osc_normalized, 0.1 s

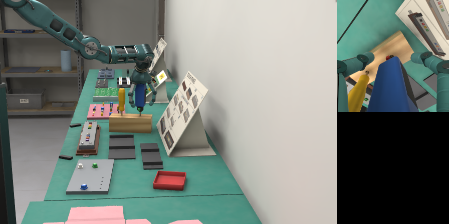R 389 458 134, 1 0 -100, 63 -78 0, 77, tips 0 -47 153, 40 23 152, -42 24 152. Base. Camera 1130 -1434 638, -30 92 -26, 95 31 1

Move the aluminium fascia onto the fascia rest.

[0.000, 0.000, 0.037, 0.000, 0.000, 0.000, -0.08, 0.000, -0.021, 0.000, 0.017, 0.010, 0.000, -0.013, 0.008, 0.000, 0.000, 0.000, 0.000]
